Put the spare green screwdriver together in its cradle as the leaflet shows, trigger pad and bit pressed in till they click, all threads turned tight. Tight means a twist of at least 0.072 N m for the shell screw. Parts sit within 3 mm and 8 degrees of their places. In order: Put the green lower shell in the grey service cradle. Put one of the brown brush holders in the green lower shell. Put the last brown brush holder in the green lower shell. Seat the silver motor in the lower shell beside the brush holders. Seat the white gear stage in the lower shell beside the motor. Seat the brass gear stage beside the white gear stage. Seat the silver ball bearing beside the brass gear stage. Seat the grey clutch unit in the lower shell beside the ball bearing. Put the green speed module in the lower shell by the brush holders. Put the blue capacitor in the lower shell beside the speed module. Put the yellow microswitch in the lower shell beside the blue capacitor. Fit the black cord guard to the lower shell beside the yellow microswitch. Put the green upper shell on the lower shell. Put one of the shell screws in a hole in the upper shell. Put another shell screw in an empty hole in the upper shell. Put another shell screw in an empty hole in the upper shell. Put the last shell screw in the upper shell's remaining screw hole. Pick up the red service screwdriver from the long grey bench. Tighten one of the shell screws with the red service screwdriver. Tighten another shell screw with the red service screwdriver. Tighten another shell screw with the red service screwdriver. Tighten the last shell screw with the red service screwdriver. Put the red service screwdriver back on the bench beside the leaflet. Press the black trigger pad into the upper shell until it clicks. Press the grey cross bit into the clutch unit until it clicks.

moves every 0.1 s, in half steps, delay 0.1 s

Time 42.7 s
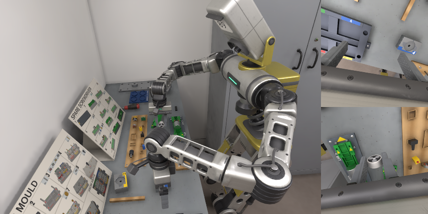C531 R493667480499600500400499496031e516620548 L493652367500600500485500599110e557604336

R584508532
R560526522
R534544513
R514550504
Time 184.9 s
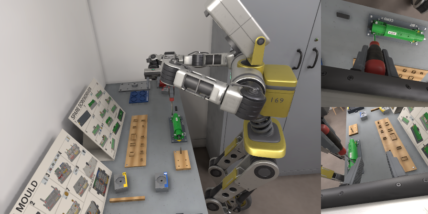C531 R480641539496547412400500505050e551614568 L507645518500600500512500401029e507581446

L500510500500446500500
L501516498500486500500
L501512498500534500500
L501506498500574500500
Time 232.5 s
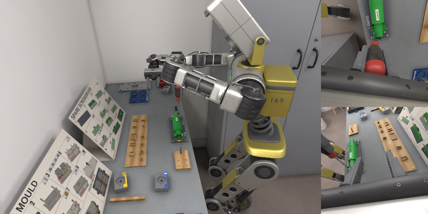C531 R480641539496547412400500505050e551614568 L515645518500600500402500522029e508580447

L503500499500378500500
L501500498500378500500
L502498501500378500500
L502498501500378500500
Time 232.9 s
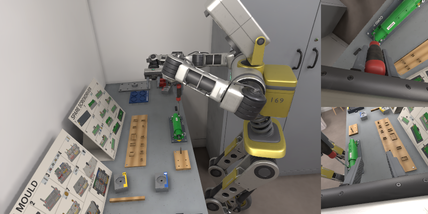C531 R480641539496547412400500505050e551614568 L516645518500600500422500437029e509576448

L502500501500378500500
L500500500500382500500
L500500500498392499500
L500500500498408499500
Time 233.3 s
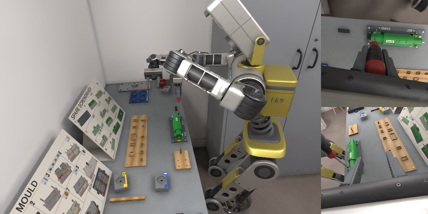C531 R480641539496547412400500505050e551614568 L516645518500600500499500400029e512572448

L502508501500444500500
L500514500500486500500
L500512500500534500500
L498506499500574500500
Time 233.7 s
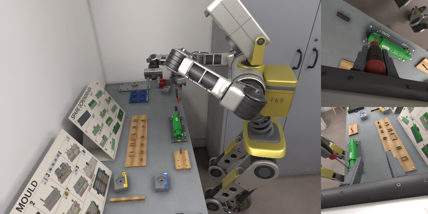C531 R480641539496547412400500505050e551614568 L516647518500600500528500404029e513570450

L498504499500602500500
L498504499500616500500
L498504499500622500500
L498504499500624500500
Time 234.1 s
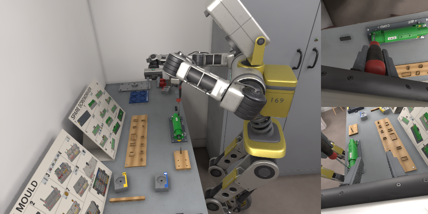C531 R480641539496547412400500505050e551614568 L516647518500600500455500411029e511574449

L498504499500624500500
L498504499500624500500e493516497
L498504499500624500500
L497504501500624500500
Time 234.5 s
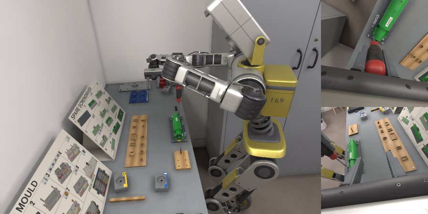C531 R480641539496547412400500505050e551614568 L516647518500600500402500479029e509578448

L497504501500624500500
L497504501500624500500
L499504502500624500500
L499504502500624500500
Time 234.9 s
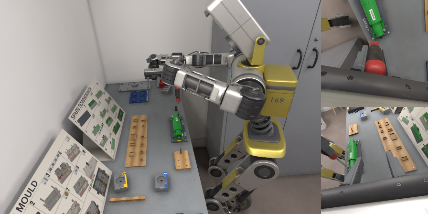C531 R480641539496547412400500505050e551614568 L516647519500600500423500564029e508582448

L499504502500624500500
L500504500500624500500
L500504500501624498500
L500504500500624500500
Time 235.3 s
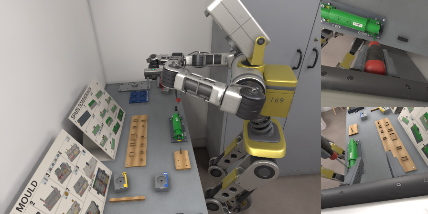C531 R480641539496547412400500505050e551614567 L516647519500600500502500600029e507585448

L500504500500622500500
L500504500500620500500
L500504500500612500500
L500504500500596500500
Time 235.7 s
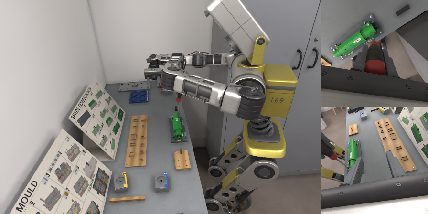C531 R480641539496547412400500505050e551614567 L516647519500600500578500563029e506587447

L500504500500558500500
hold
hold
hold
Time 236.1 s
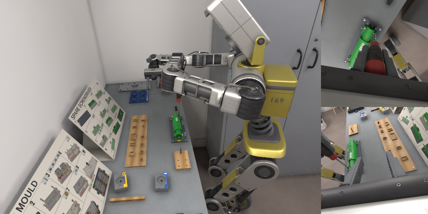C531 R480641539496547412400500505050e551614567 L516647519500600500594500533029e506588447

L500496500
L500488500500496500500
L500488500500464500500e503482499
L498494499500428500500e503486503
L498498499500400500500
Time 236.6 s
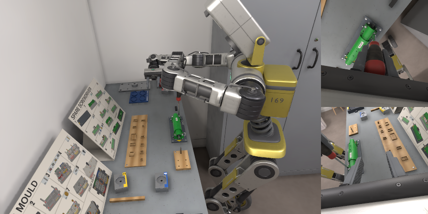C531 R480641539496547412400500505050e551614568 L516645519500600500591500543029e507586447

L497498501500386500500
L498500499500380500500
L500500500500378500500
L500500500500378500500
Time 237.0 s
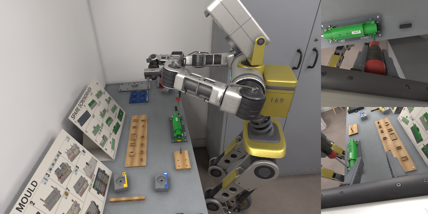C531 R480641539496547412400500505050e551614568 L516645519500600500522500598029e507585447

L500500500500378500500
L499500497500378500500e503484499
L499498497500378500500
L501498498500378500500
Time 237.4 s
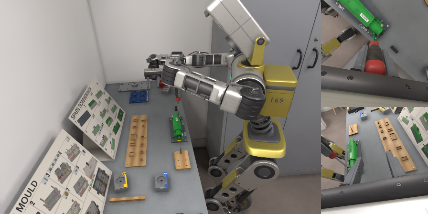C531 R480641539496547412400500505050e551614568 L516645519500600500437500578029e508582448

L500500500500380500500
L500500500500380500500
L501500498499378502500e508476501
L503500499500378500500
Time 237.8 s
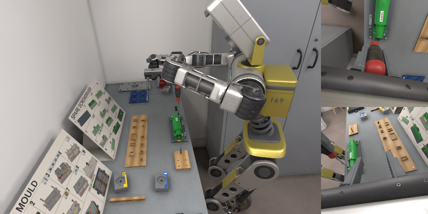C531 R480641539496547412400500505050e551614568 L516645518500600500400500500029e508579448

L503500499500378500500
L500500500500378500500
L502498501499378502500
L502498501500378500500
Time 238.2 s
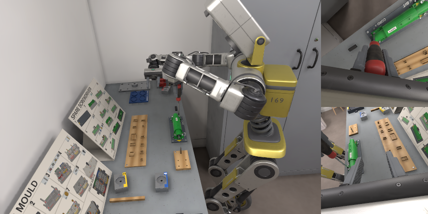C531 R480641539496547412400500505050e551614567 L516645518500600500438500421029e510575448

L502498501500382500500
L500500500500392500500
L500502500500408500500
L502508501500444500500e510488507
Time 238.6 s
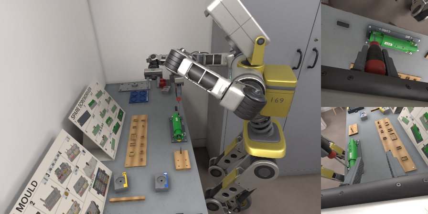C531 R480641539496547412400500505050e551614567 L516645518500600500516500401029e512570449

L500514500500486500500
L500512500500534500500
L498506499500574500500
L498504499500602500500
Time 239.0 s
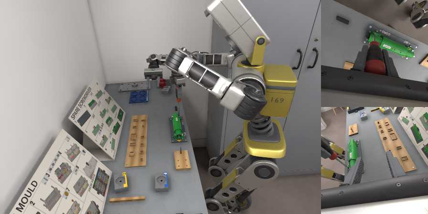C531 R480641539496547412400500505050e551614567 L516647518500600500515500401029e513570450

L498504499500616500500
L498504499500622500500
L498504499500624500500
L498504499500624500500
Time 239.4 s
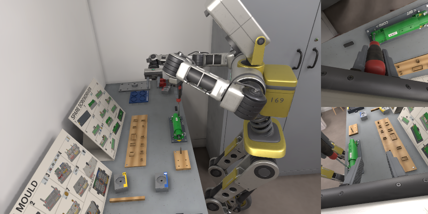C531 R480641539496547412400500505050e551614567 L516647518500600500436500423029e511574449

L498504499500624500500
L497504501500624500500
L497504501500624500500
L497504501500622500500
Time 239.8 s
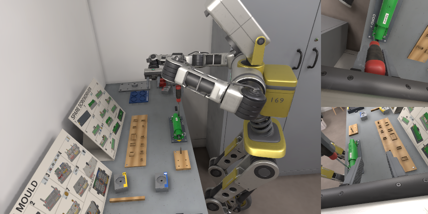C531 R480641539496547412400500505050e551614567 L516647518500600500400500502029e509579448

L497504501500622500500
L497504501500624500500
L499504502500624500500
L499504502500624500500
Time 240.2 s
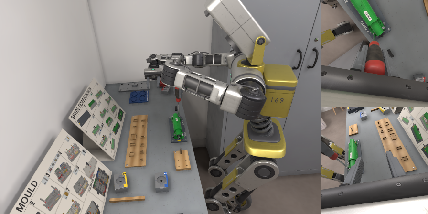C531 R480641539496547412400500505050e551614567 L516647519500600500439500579029e508582448

L499504502500624500500
L500504500500624500500e498508499
L500504500501624498500
L500504500500624500500
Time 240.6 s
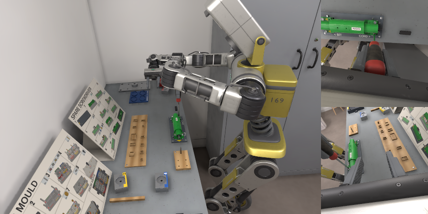C531 R480641539496547412400500505050e551614567 L516647519500600500524500597029e507585448

L502504501500622500500
L502504501500610500500
L500504500500594500500
L500504500500558500500
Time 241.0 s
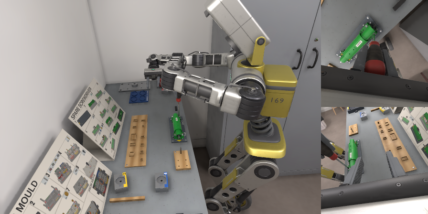C531 R480641539496547412400500505050e551614568 L516647519500600500588500548029e507587448

hold
hold
hold
L500496500
L500488500500496500500
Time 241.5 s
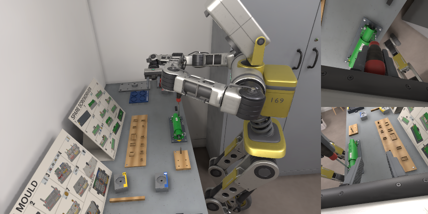C531 R480641539496547412400500505050e551614568 L516647519500600500595500533029e507587448

L500488500500464500500
L498494499500426500500
L498498499500400500500
L498500499500386500500
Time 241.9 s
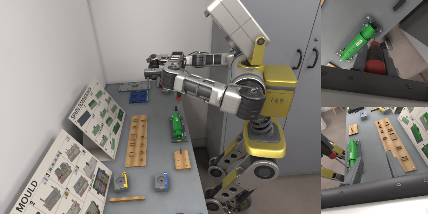C531 R480641539496547412400500505050e551614568 L516645519500600500577500564029e507586448

L498500499500380500500e503484499
L500500500500378500500
L500498500500378500500
L500500500500378500500
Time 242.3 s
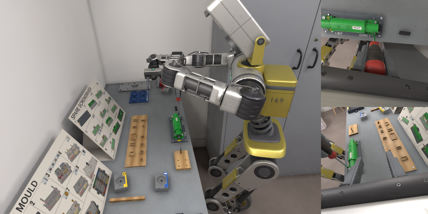C531 R480641539496547412400500505050e551614568 L516645519500600499499501600029e507583448

L498500499502380501500
L498500499502380501500
L499498497500378500500
L501498498500378500500
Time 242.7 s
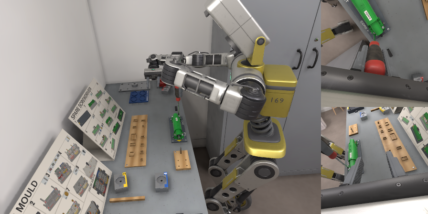C531 R480641539496547412400500505050e551614568 L516645519500600500422500562029e508581447

L503500499500378500500e507478503
L503500499500378500500
L503500499500378500500
L500500500500378500500
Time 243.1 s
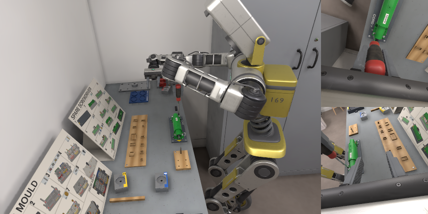C531 R480641539496547412400500505050e551614567 L516645518500600500403500477029e509577448

L500500500500380500500
L500498500500380500500
L503498499500378500500
L502498501500380500500e516474507
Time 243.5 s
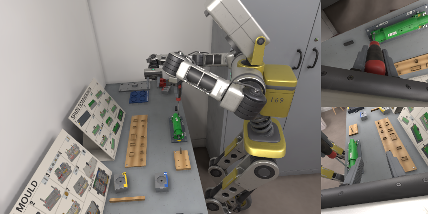C531 R480641539496547412400500505050e551614567 L516645518500600500457500410029e511573448

L502500501500390500500
L499502502500408500500
L500508500500446500500
L500514500500486500500
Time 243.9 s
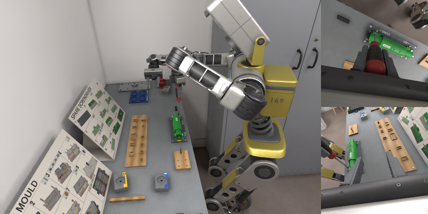C531 R480641539496547412400500505050e551614568 L516646519500600500528500404029e514569450

L501512498500532500500
L498506499500570500500
L498506499500600500500
L498506499500616500500
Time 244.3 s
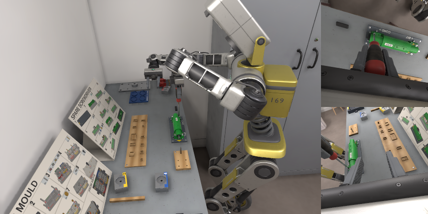C531 R480641539496547412400500505050e551614568 L516647518500600500498500400029e513570450

L498506499500622500500
L498504499500622500500
L498504499500624500500
L498504499500624500500
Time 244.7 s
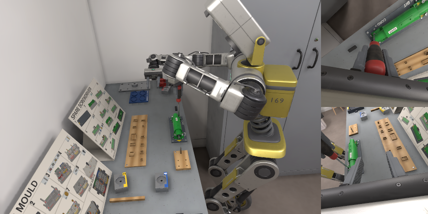C531 R480641539496547412400500505050e551614568 L516647518500600500422500438029e510575448

L497504501500624500500
L497504501500624500500
L497504501500624500500e496514500
L499504502500624500500
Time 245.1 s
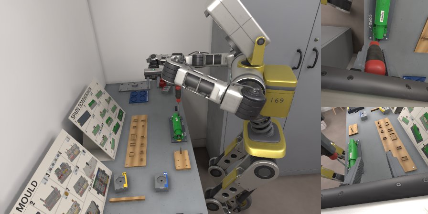C531 R480641539496547412400500505050e551614568 L516647518500600500403500522029e508580448

L499504502500624500500
L499504502500624500500
L500504500500624500500
L500504500500624500500
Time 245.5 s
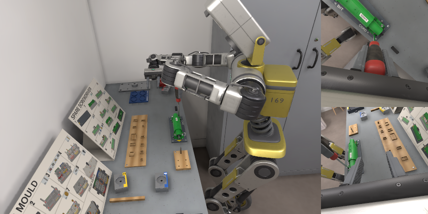C531 R480641539496547412400500505050e551614568 L516647519500600500457500590029e508582448

L500504500500624500500
L500504500500624500500
L500504500500624500500
L500504500500622500500
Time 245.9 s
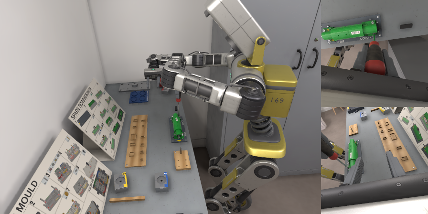C531 R480641539496547412400500505050e551614568 L516647519500600500543500590029e507585448

L500504500500610500500
L500504500500594500500
L500504500500558500500
L500504500500524500500
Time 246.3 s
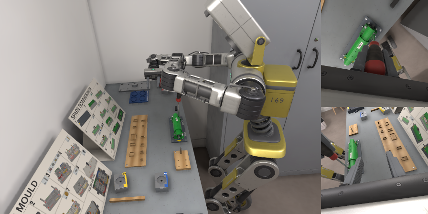C531 R480641539496547412400500505050e551614568 L516647519500600500592500540029e506587447

hold
hold
L500504500500498500500
L500504500500492500500
L500496500
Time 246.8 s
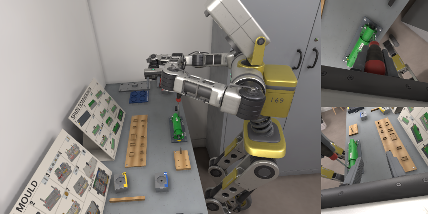C531 R480641539496547412400500505050e551614568 L516647519500600500593500538029e506588447

L500486500
L500470500
L501462498500496500500
L500472491500476500500
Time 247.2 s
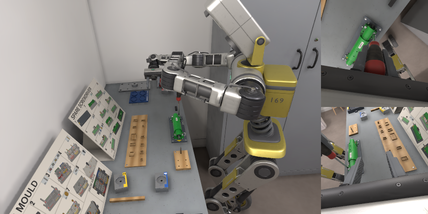C531 R480641539496547412400500505050e551614568 L516644519500600500591500540029e507586447

L499488482500452500500e494482484
L500496470500424500500e488482473
L502496461500402500500e487476466
L501496457500390500500e486480463
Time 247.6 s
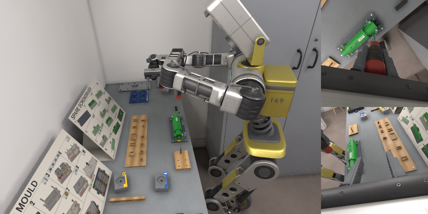C531 R480641539496547412400500505050e551614568 L516640515500600500573500568029e505582444

L501494459500386500500e486482461
L501496459500386500500e490478463
L501498457500386500500e493472462
L501500457501386498500
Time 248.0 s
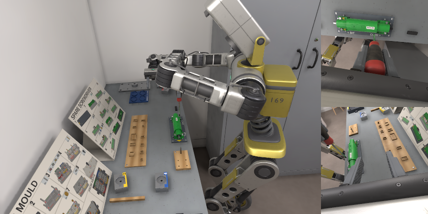C531 R480641539496547412400500505050e551614568 L516639506499600500499500600029e502577436

L501498459501386498500
L502500460498388499500
L502500460498388499500
L503500458500386500500e503468464
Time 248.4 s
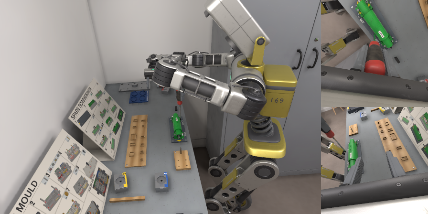C531 R480641539496547412400500505050e551614568 L517639497500600500425500567029e501572428

L501498457500386500500e507462464
L502498460500386500500
L502500460500386500500
L502500460500386500500
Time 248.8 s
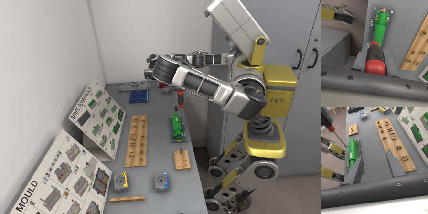C531 R480641539496547412400500505050e551614568 L517639488500600500401500489029e502565420

L502498460500388500500
L502498460498388499500e517464472
L503500462498392499500e520462474
L503500469500410500500
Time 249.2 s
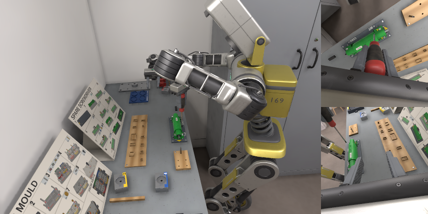C531 R480641539496547412400500505050e551614568 L518639479500600500441500419029e505559413

L502500477500434500500
L501498487500464500500
hold
L500500500
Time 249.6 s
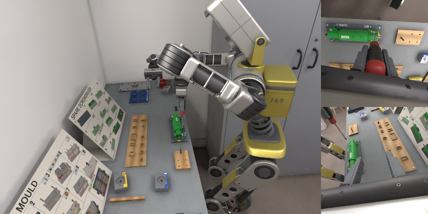C531 R480641539496547412400500505050e551614568 L518639474500600500487500401029e508554409

hold
L500502500
L499512502
L497522501
L497526501
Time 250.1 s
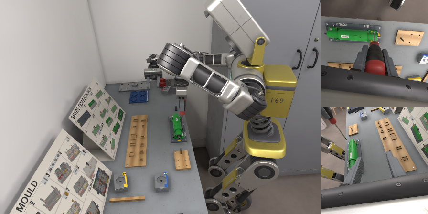C531 R480641539496547412400500505050e551614568 L518640474500600500488500401029e507554410

L500522500
L500518500
L500516500500508500500
L500510500500548500500
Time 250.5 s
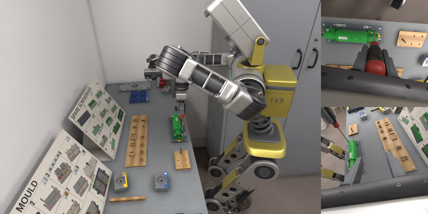C531 R480641539496547412400500505050e551614568 L518645474500600500488500401029e506556412

L498504499500590500500
L498504499500614500500e484528491
L498504499500622500500
L497504501500622500500
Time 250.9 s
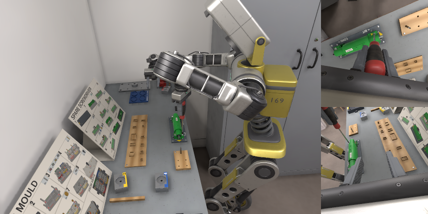C531 R480641539496547412400500505050e551614568 L518646474500600500437500422029e504561410

L497504501500622500500
L497504501500624500500e488524493
L497504501500624500500
L497504501500622500500
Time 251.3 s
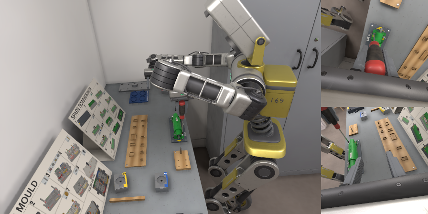C531 R480641539496547412400500505050e551614568 L518646475500600500400500500029e501567409

L500504500500622500500e492522494
L500504500500622500500
L499504502501624498500
L499504502501624498500e493520497
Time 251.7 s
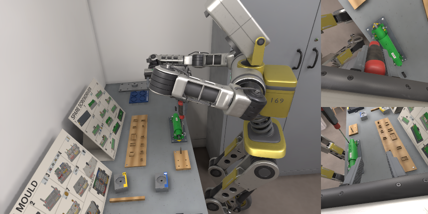C531 R480641539496547412400500505050e551614568 L518646475500600500438500578029e499571408

L500504500501622498500
L500504500502622501500
L500504500500622500500
L500504500500624500500e496518500
